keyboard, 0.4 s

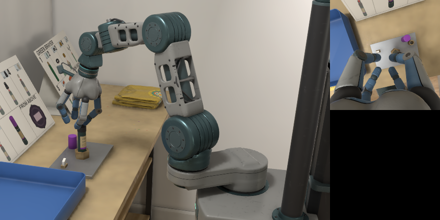R -250 592 1439, -24 97 9, 92 19 34, 36, tips 0 -28 157, 28 0 157, 0 28 157, -28 0 157. Base. Camera 761, 2 36 93, 100 -5 0

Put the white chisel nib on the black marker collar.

> a12 f48 s31 i16 q25 j11
